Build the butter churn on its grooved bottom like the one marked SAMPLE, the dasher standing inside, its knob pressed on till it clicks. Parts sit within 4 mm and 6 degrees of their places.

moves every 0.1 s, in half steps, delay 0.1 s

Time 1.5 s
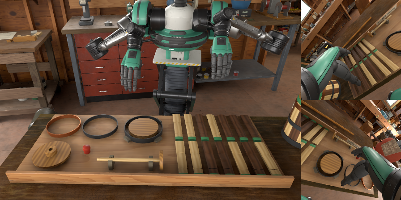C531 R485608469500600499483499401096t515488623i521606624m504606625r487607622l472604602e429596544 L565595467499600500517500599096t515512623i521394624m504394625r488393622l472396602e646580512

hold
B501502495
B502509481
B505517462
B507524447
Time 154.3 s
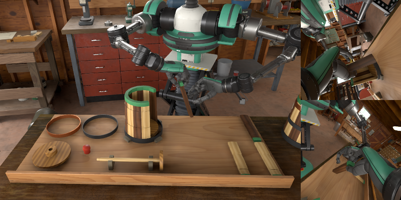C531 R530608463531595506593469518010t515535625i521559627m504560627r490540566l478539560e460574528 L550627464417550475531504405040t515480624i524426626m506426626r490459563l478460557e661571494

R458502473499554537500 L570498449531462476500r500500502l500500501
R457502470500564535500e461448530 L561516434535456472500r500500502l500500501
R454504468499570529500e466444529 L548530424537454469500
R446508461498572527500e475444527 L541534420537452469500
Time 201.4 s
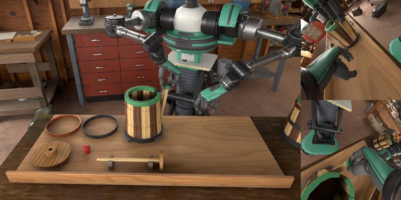C531 R517615470486599492588517545009t515536625i521561627m503559628r490540566l478539560e458564528 L560636453500600500600500497041t515481625i523426625m507426625r490460566l479462559e657572488

R502508501501500498500e501498498
R483506494507500488500
R461504484512500477500
R447506475513500470500
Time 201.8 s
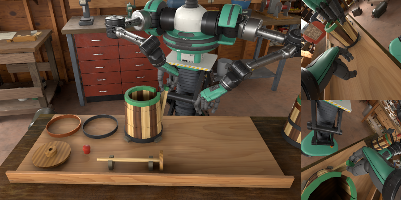C531 R514616469493600497589507545009t515536625i521561627m503559628r490540566l478539560e458566529 L560636453500600500600500497041t515481625i523426625m507426625r490460566l479462559e657573488

R447508475513500470500
R461512484510500480500
R481514493505500491500
R494510499501500498500
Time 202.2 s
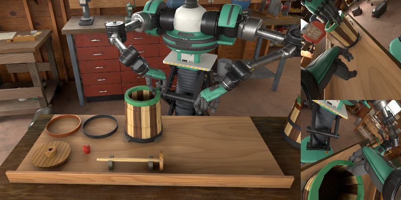C531 R507619465509600504589491545009t515536625i521561627m503559628r490540566l478539560e459571528 L560636453500600500600500497041t515481625i523426625m507426625r490460566l479462559e657573488

hold
hold
hold
Rt499501500i500497499m500497499
Rt500499500i500499500m500499500
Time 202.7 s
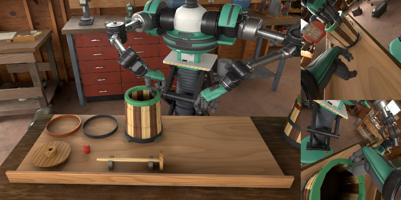C531 R506619465509600503589491545010t515535625i521560627m503559628r490540566l478539560e459571528 L560636453500600500600500497041t515481625i523426625m507426625r490460566l479462559e657573488

Ri500501500m500501500
Rt500500499i500502500m500502500
Rt500499500i499503500m500503500
Rt500498500i499503500m499503500
Rt500493500i500507499m501507499
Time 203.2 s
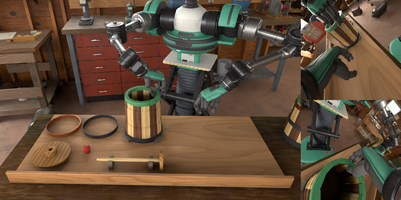C531 R506619465508600503589491545015t515533625i521564627m503562628r490540566l478539560e459572528 L560636453500600500600500497041t515481625i523426625m507426625r490460566l479462559e657573488

Rt500490500i502508499m502509498
Ri502506499m503507498
Ri502502500m502503499
Ri501500500
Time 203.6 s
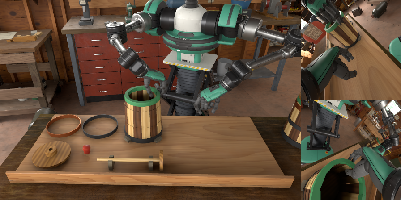C531 R506619465508600503589491545032t515523625i523571626m506571626r490540566l478539560e459572528 L560636453500600500600500497041t515481625i523426625m507426625r490460566l479462559e657573488

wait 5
R500490500
R500474500
R502464501
R502468501e500480496
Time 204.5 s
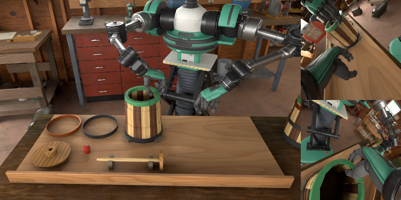C531 R506616465508600503589491545033t515523625i523571626m506571626r490540566l478539560e459570528 L560636453500600500600500497041t515481625i523426625m507426625r490460566l479462559e657573488

R500470500
R500462500
R500460500
R500466500
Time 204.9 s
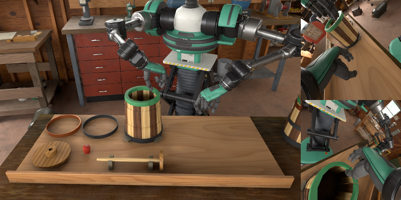C531 R506609465508600503589491545033t515523625i523571626m506571626r490540566l478539560e459566528 L560636453500600500600500497041t515481625i523426625m507426625r490460566l479462559e657573488

R500478500
hold
hold
hold
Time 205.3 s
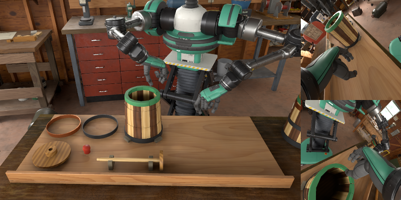C531 R506605465508600503589491545033t515523625i523571626m506571626r490540566l478539560e459565528 L560636453500600500600500497041t515481625i523426625m507426625r490460566l479462559e657573488

B500498502
B501491509
B503480518
B505468528
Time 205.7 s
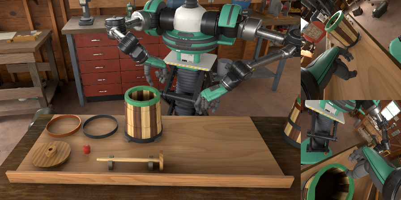C531 R507605464508600504588491547033t515523625i523571626m506571626r490540566l478539560e457565526 L560636454499600500600501500041t515481625i523426625m507426625r490460566l479462559e655573492

B507458537
B509450545
R496500502 B511443552
B512437558
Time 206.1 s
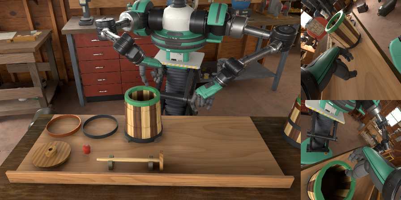C531 R500605465508600505581491558033t515523625i523571626m506571626r490540566l478539560e444565520 L554636461499600500599500512041t515481625i523426625m507426625r490460566l479462559e645573510

B513433562
B514431564
B514430564
B513431563
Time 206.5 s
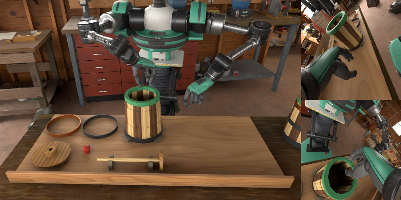C531 R492605463507600506570491571033t515523625i523571626m506571626r490540566l478539560e427565507 L546636469500600500596500530041t515481625i523426625m507426625r490460566l479462559e627573533

B513434561
B512438557
B510444551
B508452544
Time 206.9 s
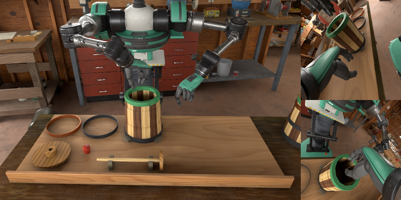C531 R485605460506600507557491582033t515523625i523571626m506571626r490540566l478539560e414565493 L537636475500600500589500545041t515481625i523426625m507426625r490460566l479462559e606573551

B507461536
B505471527
B503481517
hold
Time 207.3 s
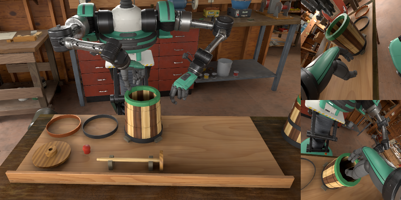C531 R482605458505600507550491586033t515523625i523571626m506571626r490540566l478539560e408565485 L533636477500600500585500552041t515481625i523426625m507426625r490460566l479462559e595573559

hold
hold
hold
hold
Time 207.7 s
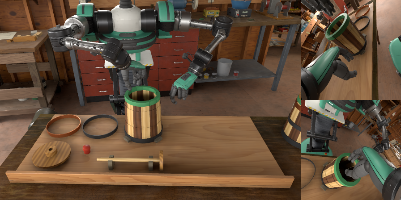C531 R483605458505600507550491586033t515523625i523571626m506571626r490540566l478539560e408565485 L534636477499600500585501552041t515481625i523426625m507426625r490460566l479462559e595573559

hold
hold
hold
hold
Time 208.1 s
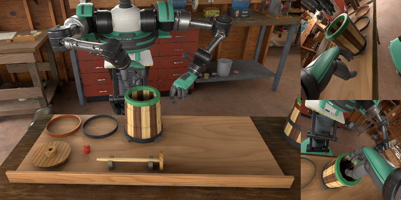C531 R482605458505600507550491586033t515523625i523571626m506571626r490540566l478539560e408565485 L533636477500600500585500552041t515481625i523426625m507426625r490460566l479462559e595573559

Lt500508500i498492500m497505501r500504499l502503499
Lm497509497
Lm499509497r500504499
Lm500509497r500502498l501501500
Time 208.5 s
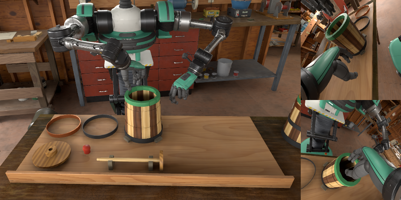C531 R482605458505600507550491586033t515523625i523571626m506571626r490540566l478539560e408565485 L533636477500600500585500552047t515488625i521418625m504434623r490464565l480464558e595573559

Lm501509496
Lm500509496l501500501
Lm500508496
Lm500508495
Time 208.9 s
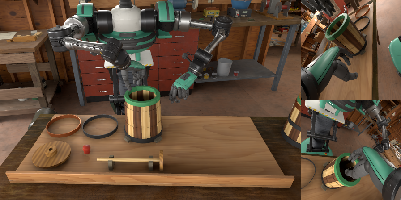C531 R482605458505600507550491586033t515523625i523571626m506571626r490540566l478539560e408565485 L533636477500600500585500552043t515489625i521418625m504445619r490465564l480465558e595573559

Lm500508495
Lm500508495
Lm501507494
Lm501507494
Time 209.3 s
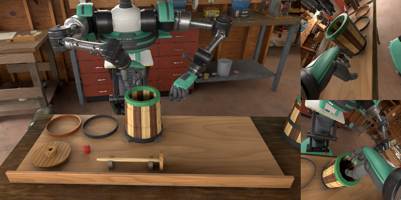C531 R482605458505600507550491586033t515523625i523571626m506571626r490540566l478539560e408565485 L533636477500600500585500552038t515489625i521418625m504454613r490465564l480465558e595573559

Rt500493500i498506500m498494500r500496499l502497499 Lm502506494
Rt500488500i497507500m498491497 Lm501506494
Ri498507500m499491497r500496499 Lm500506494
Ri499507499m501491496r500497498l501498500 Lm500506493
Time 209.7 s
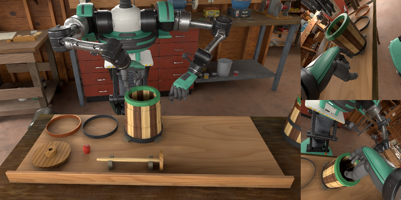C531 R482605458505600507550491586040t515515625i521576626m504564624r490537565l480536559e408565485 L533636477500600500585500552034t515489625i521418625m506462605r490465564l480465558e595573559

Ri500506500m501491496l501499500 Lm500505493
Rm500492496 Lm499505493
Rm500492495r500500499 Lm499505493
Rm500492495 Lm500504493
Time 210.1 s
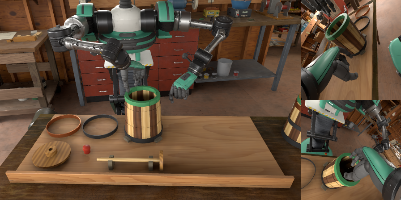C531 R482605458505600507550491586042t514511625i521583626m505553619r491534564l480535559e408565485 L533636477500600500585500552031t515489625i521418625m506469596r490465564l480465558e595573559

Rm500492495 Lm500502495
Rm500493495 Lm500501496
Rm501493494 Lm500500497
Rm500493494 Lm500500497
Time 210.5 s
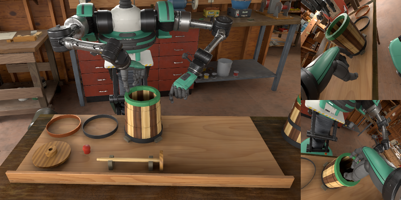C531 R482605458505600507550491586037t514511625i521583626m505543612r491534564l480535559e408565485 L533636477500600500585500552029t515489625i521418625m505472589r490465564l480465558e595573559

Rm500494494 Lm500499497
R499498502500502500500m500494494 L499496502m500499497
R501492510503508502500m500494494 L492478502500496500500m500499497
R501486517508518502500m500495493 L485454502501492503500m500499497
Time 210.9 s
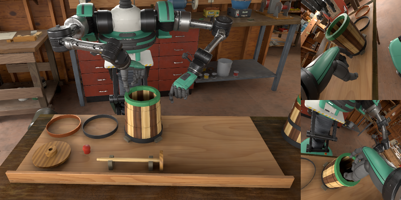C531 R482605458505600508551491586033t515511625i521583626m505535604r491534564l480535559e408565485 L533636477500600500585500552030t515489625i521418625m505471585r490465564l480465558e595573559

R498482520511530504500m500495493 L474420505501486505500m500499497
R495480516513540505500m500496493 L463396508501480505500m500499497
R490482508515548507500m500497494 L451386508500476507500m500499497
R484488500517552506500m500498496e443496513 L439396508502472508500m500499497
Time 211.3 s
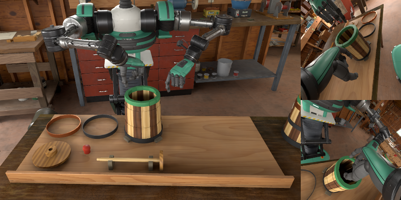C531 R482601462504599514569487571030t515511625i521583626m505528595r491534564l480535559e402565485 L527618478496600500579503562031t515489625i521418625m505470581r490465564l480465558e595570561

R477496491519554507500m500499497 L417426511503466511500m500499497
R472502485519554507500m500500497 L393458511502460513500m500499497
R458510484517554506500 L376482500502454515500
R445518483517554506500m500501498 L368490491502450515500m500499498e463516387
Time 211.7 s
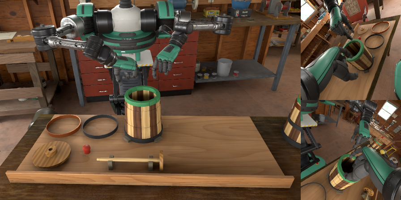C531 R476601460507596526593484533029t515511625i521583626m505527590r491534564l480535559e387566489 L505605479487599499557508582031t515489625i521418625m505468576r490465564l480465558e593570549

R428528485516554508500m500501498 L362496489501448517500m500498498e440518366
R417536487516552508500m500500497e416504547 L363502495501446517500m500498498e417522362
R408544489517552506500m501500497e416506555 L381518504501444517500m500498498e408532377
R407544488517552506500m501500497e423504559 L405528511500440519500m500499497e404536400
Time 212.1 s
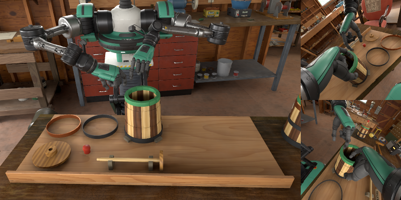C531 R462607458513594533599487499030t515511625i521583626m505528587r491534564l480535559e374567496 L480604478478597495527511596032t515489625i521418625m505466574r490465564l480465558e583573528

R409556485516550508500m500501498 L430544523501438522500m500499497e409548427
R415562482515548507500m500501498 L449550530501436522500m500499498e411552442
R423574477515544507500m500501498 L466554538502436520500m500498498e415558459
R428584476513542505500m500501497 L475560538502436520500m500498498e416564473
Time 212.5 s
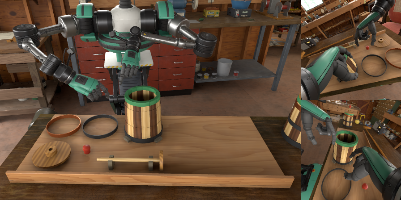C531 R445619454522590537593493463030t515511625i521583626m506529584r491534564l480535559e360569507 L466613483468594485483510598033t515489625i521418625m505465571r490465564l480465558e564582512

R432590473512538507500m500501497 L477578523502436520500m500498498e419572487
R437594474510536506500m500501497 L475602503502438520500e423580500
R444590473510534506500m500501497 L474618489502440520500e431582514
R449584476509530505500m500501497 L477622484501444517500e438576526
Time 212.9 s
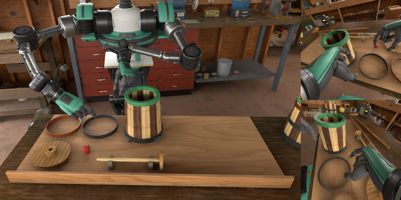C531 R430640448529587538578502437031t515511625i521583626m506530580r491534564l480535559e356574513 L460634485465589470437501578034t515489625i521418625m505463568r490465564l480465558e544600509

R461574484505522503500 L484614488501456514500e455562529
R473566491503514502500m500501498 L490596494501470510500e470546526
R489546496502508501500m500501498 L496564495501484505500e485528517
R499526497m500501498 L499536497
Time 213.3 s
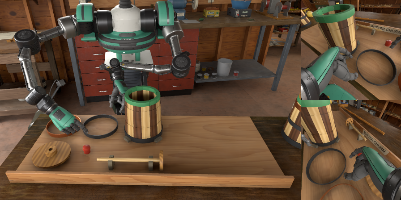C531 R424652446533586538570505429031t515511625i521583626m506531577r491534564l480535559e356577513 L457652483467587463421496561034t515489625i521418625m505463568r490465564l480465558e538609514

R500514500m500501498 L501518498
R500508500m500501498 L502508501
Rm500501498
Rm500502498
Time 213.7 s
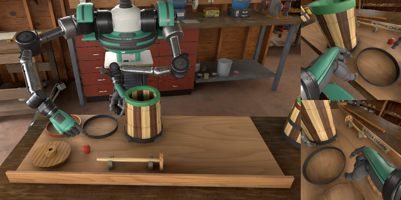C531 R424655445533587538569505428032t515511625i521583626m506533574r491534564l480535559e357579512 L457656483467587463420495560034t515489625i521418625m505463568r490465564l480465558e537611515

Rm500502498 L500500500
Rm500502498
R500500500m500501498 L500502500
R502510504500498500500m500501498 L496510500500502500500
R506522506498494499500m500502498 L489520498502502501500
R507528509m500502498 L489526496501502503500
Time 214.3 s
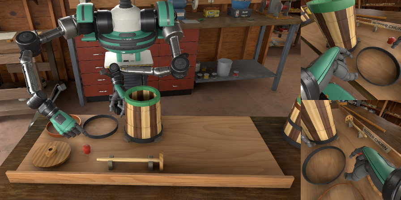C531 R425656446533587538570505429034t515511625i521583626m506536570r491534564l480535559e357579512 L457658483466587463421495561034t515489625i521418625m505463568r490465564l480465558e537612515

R507528509m500501499 L492526493
R505520508 L492520493e495516513
R507512509 L492512493e493518515
R510504511 L489506491e490512508
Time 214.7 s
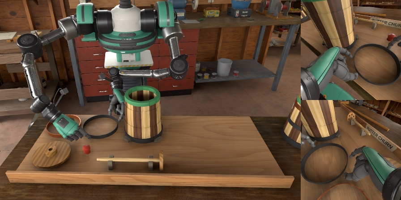C531 R426662447532587538571504430034t515511625i521583626m506537569r491534564l480535559e359582512 L455663481465586464421494561034t515489625i521418625m505463568r490465564l480465558e535615518

R512502514 L488502488
R511500513 L488500488i500499500
R510500511t502499500i501499500 L490498489t502500500
R510496511t505499499i503498499 L492494490t505501499
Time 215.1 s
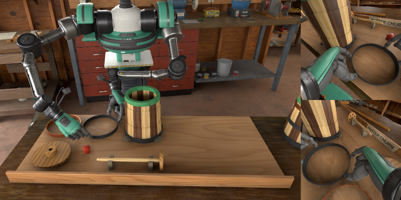C531 R427662449532587537571504429035t512511625i519584625m506537569r491534564l480535559e358582512 L453663480466587464421494561035t512489624i520416625m505463568r490465564l480465558e534615518

R508490510t509499499 L493488491t508501500i503502501
R508472510t511499499i504497500 L494468494498502499500t511500500i504504501
R505450510503500499500t511500500i503496501 L494446494497504501500t512497501i503505501
R503426514503502499500t511501501i503495502 L491422495499506502500t512495501i503506500e501476479
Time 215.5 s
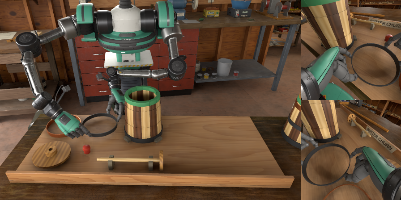C531 R427656449532587537570504429036t514509623i520583625m506537569r491534564l480535559e356579514 L453658480466587464422495562037t513491624i521416626m505463568r490465564l480465558e533614517

R502412515501504498500 L491406492499506502500e499470474
R500404512502506497500 L491398488499508502500e496466472
R499404509504508498500 L490398482497510501500e499456467
R495404504504510498500 L490400473497514501500e503448464
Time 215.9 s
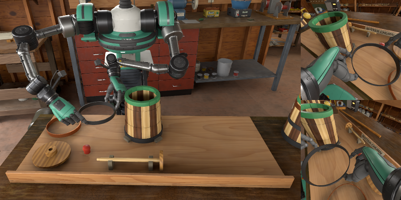C531 R425637449535587534566503425036t514508624i521582626m506537569r491534564l480535559e351572520 L453639479464587466425495566037t514491624i521417626m505463568r490465564l480465558e534608511

R495404501503514499500 L492400467499516502500e507448469
R497406501503516499500 L497402463499520502500e514452476
R503408502503520499500 L505402464499522502500e524454479
R522416511504524498500 L525410466499526502500e548456489
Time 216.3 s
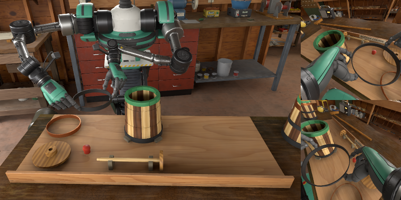C531 R422621447538587531558503418036t514508624i521582626m506537569r491534564l480535559e348568524 L453622473461587471433495574037t514491624i521416626m505463568r490465564l480465558e536600507

R543424518504526498500 L545418471499530502500
R566440523501524498500 L564436478498528503500
R582460526501522498500 L578458486498526503500
R597480525501518498500 L588478490499522502500e606486552
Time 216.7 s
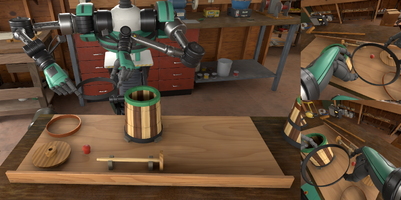C531 R431606449544587523540504408037t514508624i521582626m506537569r491534564l480535559e346564527 L467608469455587479449494586037t514491624i521416626m505463568r490465564l480465558e555592510

R605494523501516498500e521486461 L591492492499518502500e605484565
R606502522501514498500 L590500493499516502500e596494576
R603504519501512498500 L586502496499516502500e583496583
R595506517501512498500 L576504494499514502500e571488575
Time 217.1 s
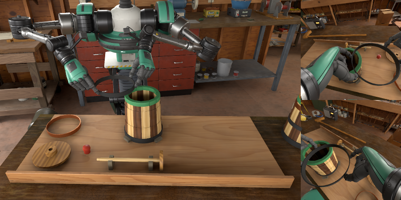C531 R449606452546587518530504405037t513508624i521582626m506537569r491534564l480535559e351562519 L487607467453587484458495591037t515491625i521416626m505463568r490465564l480465558e575590526

R584506511501510498500 L564506490499514502500e558482567
R576508509501510498500 L556508489499512502500
R573508506499508497500 L552506487499512502500
R571506505499508497500 L549506488501510503500
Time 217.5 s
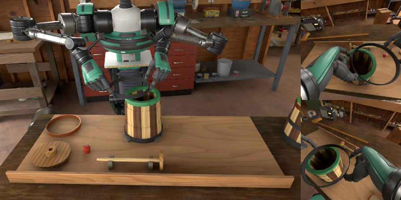C531 R462608453547587515523504403037t513508624i521582626m506537569r491534564l480535559e358561510 L501609465453587487465495594037t515491625i521416626m505463568r490465564l480465558e586586539

R569506506499508497500 L544504489501510503500
R557504506501506498500 L533504492498508503500
R544502505t502504501i500503499 L517502494498508503500
R527500505499502497500t504506501i500504499 L501500498
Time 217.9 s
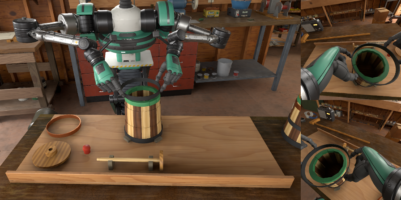C531 R471609452547587513519504402037t513508624i521582626m506537569r491534564l480535559e363561504 L510610463452587489469495595037t515491625i521416626m505463568r490465564l480465558e590583546

R517500506t507508501i500504499 L492500502
Rt513508501i503503499
Rt514508500i504499499
Rt515506500i504495500
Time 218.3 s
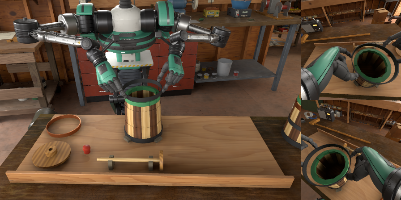C531 R472609453548587513518504402035t509513624i521588624m506537569r491534564l480535559e365561503 L512610463452587489470495595036t516490625i521415626m505463568r490465564l480465558e591582548

hold
L486500503
R510502506498500499500e505494496 L486506503
R510510506497500501500 L486514503498504503500
R512524507 L485530505
